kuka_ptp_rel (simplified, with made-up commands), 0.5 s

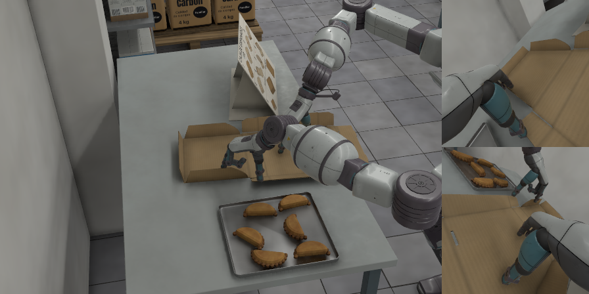R joints 134 67 -105 124 66 -51 40, 679 -219 20, 0 1 -100, 90 44 1, 74, tips 21 -7 153, 21 120 155, 9 54 93. L joints 122 25 -87 86 64 -55 34, 898 -71 52, 9 -4 -100, -83 54 -10, 75, tips 16 6 153, 22 -123 155, 8 -54 93. Torso joints 293. Base. Camera 1154 1310 1195, -11 -79 -60, -98 17 -5

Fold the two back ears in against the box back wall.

R: PTP_REL {A1 0.00, A2 -0.07, A3 0.00, A4 -0.06, A5 0.02, A6 -0.02, A7 0.00}
R: GRIP(58.2)
R: SET_thumb({thumb_x 0.2, thumb_y 2.5, thumb_z 0.7})
L: PTP_REL {A1 -0.29, A2 2.58, A3 0.59, A4 7.51, A5 -2.84, A6 -2.79, A7 4.92}
L: GRIP(73.8)
L: SET_thumb({thumb_x 4.8, thumb_y 0.4, thumb_z -0.4})
